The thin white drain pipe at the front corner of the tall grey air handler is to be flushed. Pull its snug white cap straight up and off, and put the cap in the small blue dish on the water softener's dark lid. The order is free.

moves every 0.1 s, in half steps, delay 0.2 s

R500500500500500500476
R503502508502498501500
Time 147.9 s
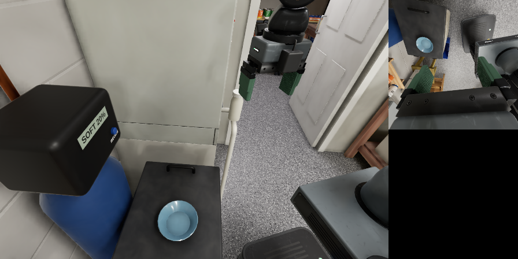C540 R546552345501600500596499527094e627500320

R505504518502496501500
R512508541505490504500
R516512567507482508500
R523518590513476510500
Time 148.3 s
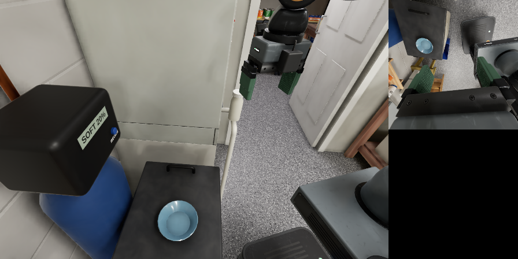C540 R547553349500600501595500530083e627500320

R525522604515472511500
R527526611517470512500
R526528613517470512500
R525532615517470512500
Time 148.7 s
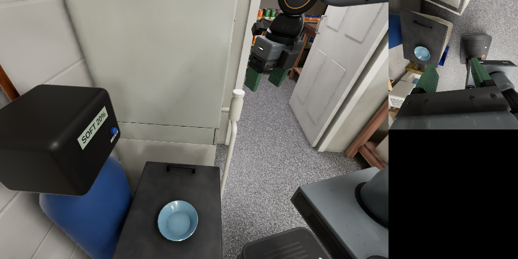C540 R552557369490599509588504548070e630500322

R522534611517470512500
R519538609517470512500
R517542609517470512500
R510548608517470512500
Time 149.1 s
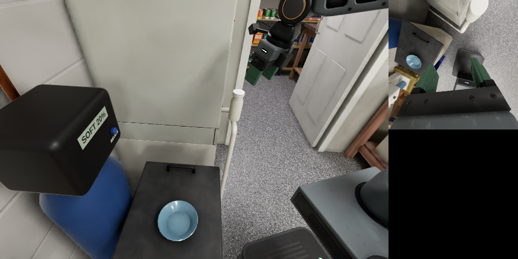C540 R556564392479596516575505566070e628500327

R507554606517470512500
R498562596515472511500
R490568581515472511500
R481572562513476510500
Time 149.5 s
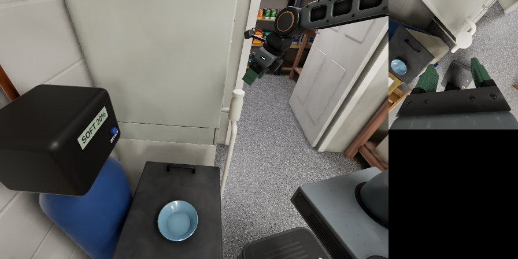C540 R558575413467592520559503581070e623504339

R478566545512482508500
R476558529506488505500
R477546518503494503500
R482534510
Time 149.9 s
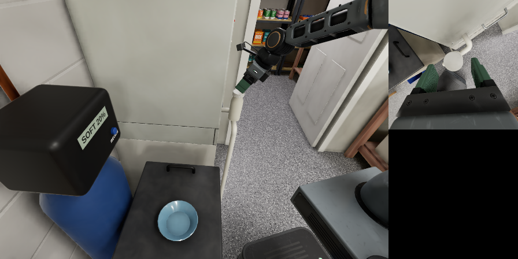C540 R553589423459589521546500589070e618510349

R489522504
R495512502
hold
hold
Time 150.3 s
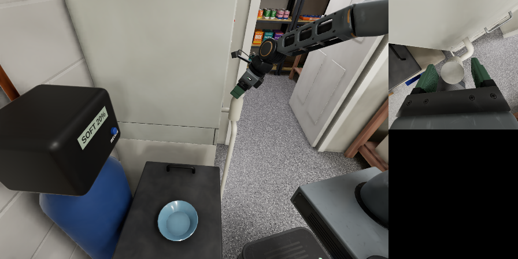C540 R551594425458588521546500589070e615512352

R498500499500500500460
R494498499500500500460
R489496500500500500460
R491496500500500500460
R496500500500500500460
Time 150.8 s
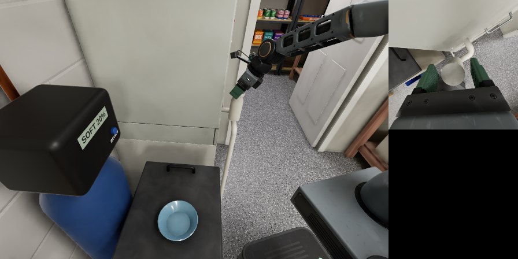C540 R550594425458588521546500589058e615512352

R500500500500500500460
R500500500500500500490
R500500500500500500490
R500500500500500500490
hold
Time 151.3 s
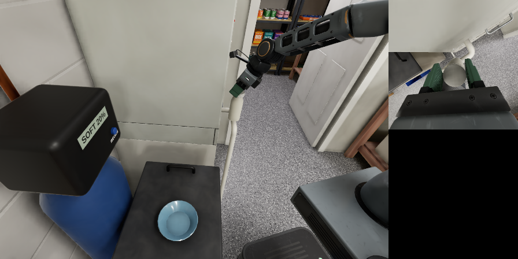C540 R549593425458588521546500589048e614512352

hold
R500490500
R500480500
R500468500
R500464500
R500454500
R501448492
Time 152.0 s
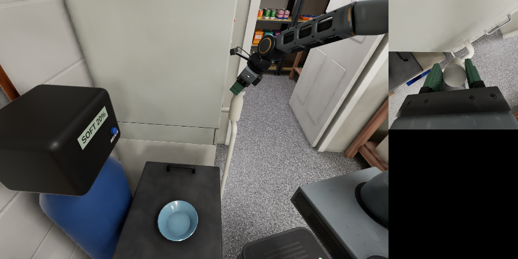C540 R549589425458588521546500589048e616511351

R501452470500498500500
R500462443
R497482415500494500500
R492498396500490500500
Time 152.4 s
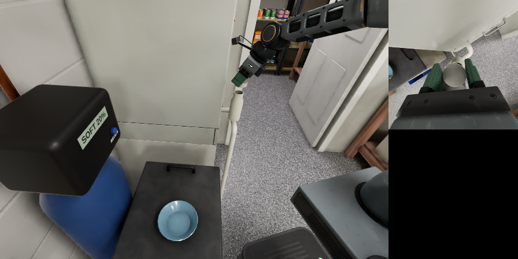C540 R549579421458588521545500589048e619507344

R484512385500488500500
R476520388500486500500
R467528393498486499500
R459534396498488499500
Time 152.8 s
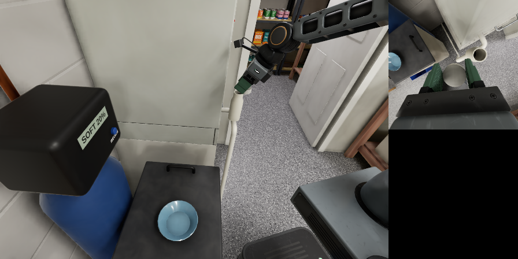C540 R547579399457588519539499592048e623502333

R454538398498488499500
R452542402499486502500
R449544404499486502500
R446546405500488500500
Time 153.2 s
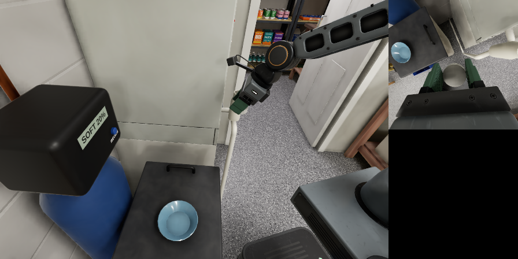C540 R539587378456588515531500595048e622502328

R443550408498488499500
R444552411497488501500
R442554414499486502500
R439556415500486500500
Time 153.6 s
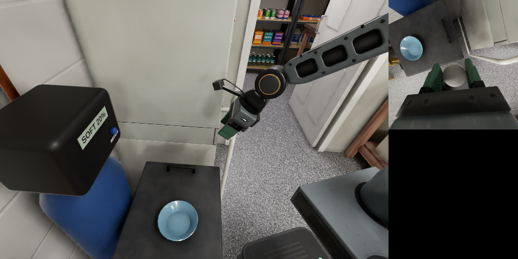C540 R528597358455588510522500598048e613504326

R439558417500488500500
R438560419500488500500
R439560422499486502500
R438564424499486502500
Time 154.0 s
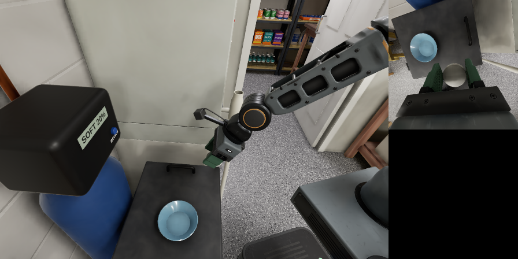C540 R516608341454589507513500599048e600510324

R441566427499488502500
R442568430500488500500
R449560442500490500500
R459552455500494500500
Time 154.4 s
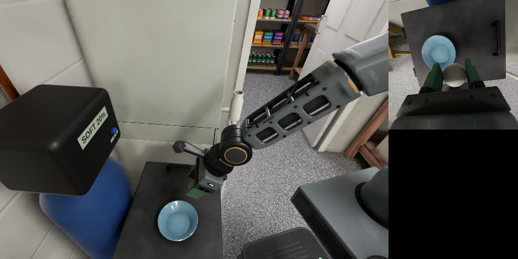C540 R504622325453588502504500600048e586520319

R474536471
R484522482499498502500
R493508492
hold
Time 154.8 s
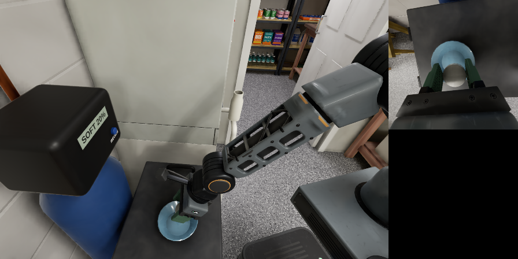C540 R496631316453588500500500600048e579527316

hold
hold
hold
R496508500
R491516500
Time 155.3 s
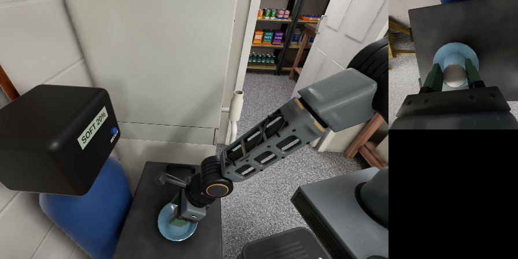C540 R496632316453588500500500600048e579528316

R488530501
R488538501
R493540501
R496536500
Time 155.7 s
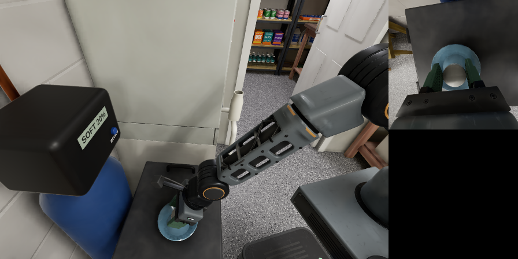C540 R494638316453588500500500600048e576532316

R500528500
R500522500
R502516501
R500510500
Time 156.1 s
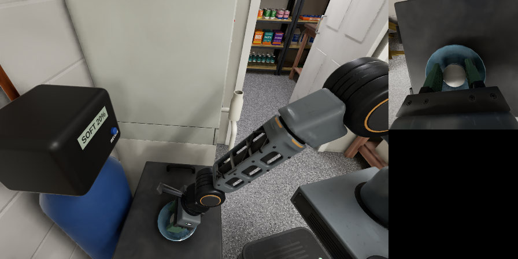C540 R493644316453588500500500600048e573536316

hold
R500502500
hold
hold
R500502500500500500510
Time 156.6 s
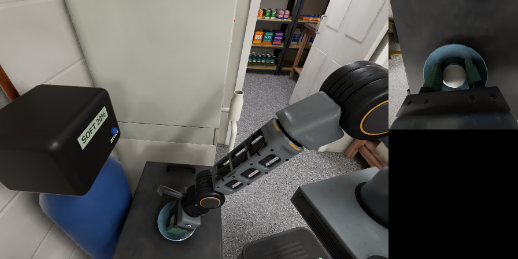C540 R493645316453588500500500600048e572537316

R500502500500500500505
hold
hold
hold
hold
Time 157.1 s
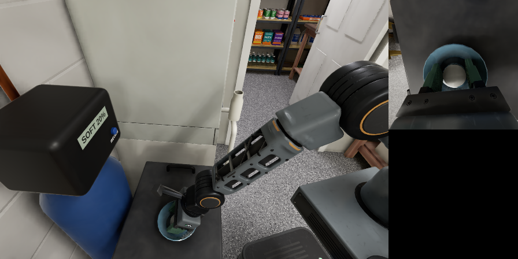C540 R493645316453588500500500600053e572537316

R502494501
R502486501
R504470500
R509450500
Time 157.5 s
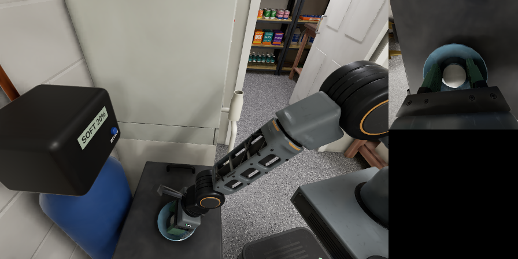C540 R493644316453588500500500600053e573536316

R521432498
R536418499
R548418500
R555428501
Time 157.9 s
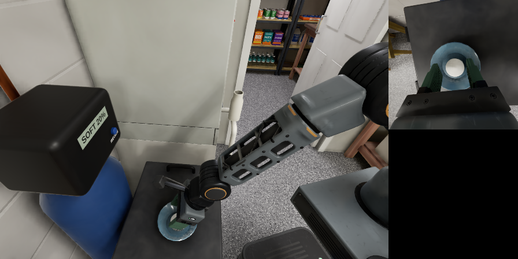C540 R497631316453588500500500600053e580526316

R550448501
R538468499
R520486500
R509494500
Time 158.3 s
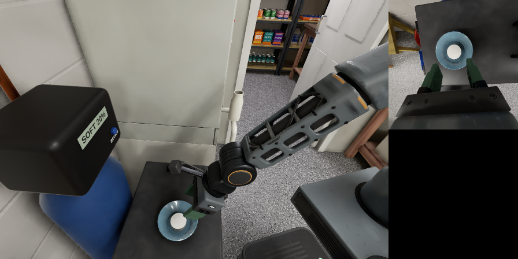C540 R507620316453588500500500600053e591516316

hold
R500500500
hold
hold
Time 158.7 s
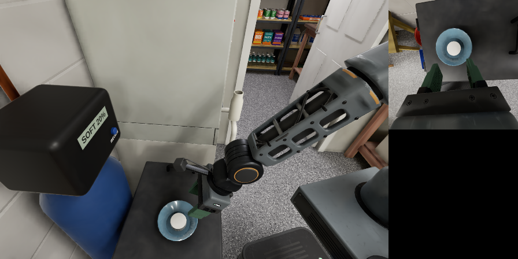C540 R508619316453588500500500600053e592515316

hold
hold
hold
hold
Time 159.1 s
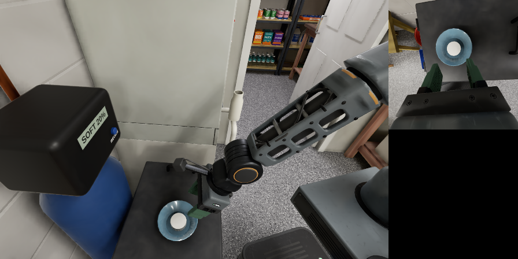C540 R508619316453588500500500600053e592515316

hold
hold
hold
hold
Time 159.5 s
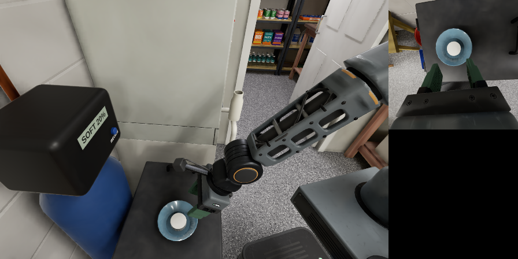C540 R508619316453588500500500600053e592515316

done
